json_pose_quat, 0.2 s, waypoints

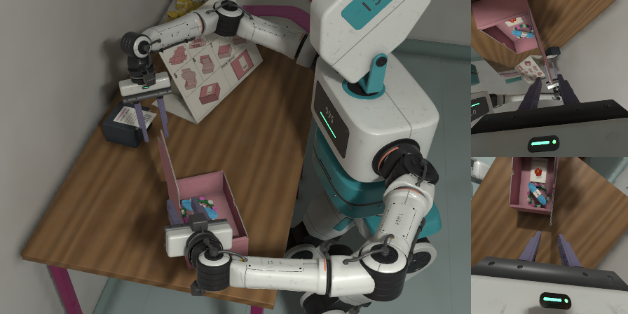R 557 -210 182, -6 25 -97, 100 -1 -6, 44. L 550 149 284, 5 -94 -34, 99 0 14, 43. Base. Camera 657 975 1247, -19 -69 -70, -96 27 0
{"right": {"position": [0.557, -0.210, 0.182], "rotation": [0.111, -0.706, -0.696, -0.068], "gripper": 0.044}, "left": {"position": [0.550, 0.149, 0.284], "rotation": [0.445, 0.606, 0.552, -0.361], "gripper": 0.043}, "base": [0.000, 0.000, 0.000]}

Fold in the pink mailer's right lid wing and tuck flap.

{"right": {"position": [0.559, -0.210, 0.183], "rotation": [0.111, -0.701, -0.701, -0.070]}, "left": {"position": [0.550, 0.148, 0.285], "rotation": [0.446, 0.602, 0.553, -0.365]}}
